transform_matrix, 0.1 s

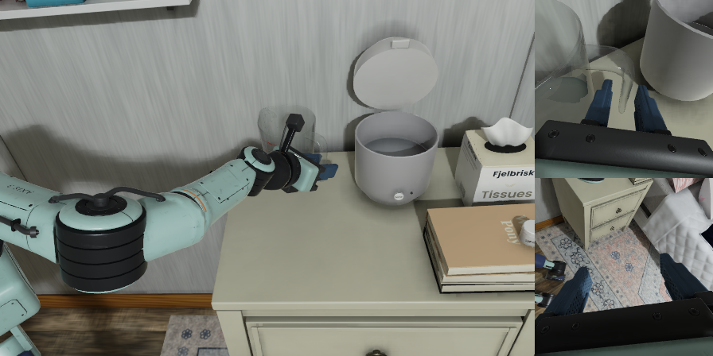R 346 -38 397, 11 74 -67, 87 25 42, 94. L 130 746 70, -8 86 -51, 99 4 -10, 33. Camera 624 232 645, -61 46 -64, 66 75 -10
right matrix: -0.474 0.873 0.113 0.346 0.629 0.246 0.737 -0.038 0.616 0.420 -0.666 0.397; gripper: 0.094
left matrix: 0.067 0.994 -0.083 0.130 0.514 0.037 0.857 0.746 0.855 -0.101 -0.508 0.070; gripper: 0.033

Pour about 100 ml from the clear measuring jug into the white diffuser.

right matrix: -0.474 0.873 0.113 0.346 0.630 0.246 0.737 -0.038 0.616 0.420 -0.666 0.396
left matrix: 0.070 0.994 -0.082 0.130 0.517 0.034 0.855 0.746 0.853 -0.102 -0.512 0.069
